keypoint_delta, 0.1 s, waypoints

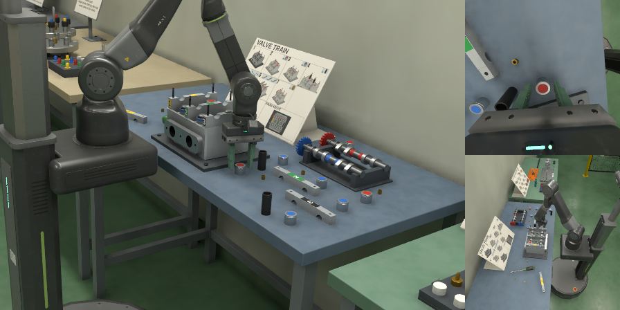R 59 667 1649, -1 100 0, -94 -1 -34, 46. Base. Camera 695, 2 36 93, 100 -5 0

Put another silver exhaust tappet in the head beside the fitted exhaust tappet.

R499501499502499502502501502 B500500500
